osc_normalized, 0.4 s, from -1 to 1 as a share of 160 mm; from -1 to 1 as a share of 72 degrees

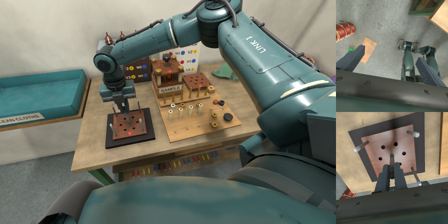R 510 -80 112, -1 0 -100, -29 -96 0, 11. L 332 365 313, 0 0 -100, 0 -100 0, 110. Base. Head -30 48. Camera 98 -39 513, 58 -34 -74, -50 -87 0

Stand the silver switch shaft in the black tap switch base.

[-0.002, -0.003, -0.053, -0.002, 0.002, 0.000, 1.00, 0.000, 0.000, 0.000, 0.000, 0.000, 0.000, -1.00, 0.000, 0.000, 0.000, 0.000, 0.000]
